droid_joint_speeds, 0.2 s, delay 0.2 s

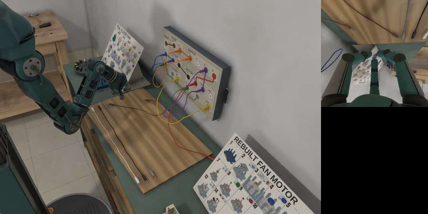R joints -28 10 126 -21 -94 -108, 470 209 999, 30 49 -81, -77 64 10, 16, tips 0 -16 153, 14 8 153, -14 8 153. Torso joints 724. Base. Camera 121 -834 1766, 38 67 -63, 88 -48 2

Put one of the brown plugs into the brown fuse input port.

[-0.16, 0.18, -0.35, -0.25, 0.03, -0.55, 0.89, 0.000, 0.000, 0.000, 0.000, 0.000, 0.000, 0.000, 0.000, 0.000, 0.000, 0.000, 0.000, 0.00]
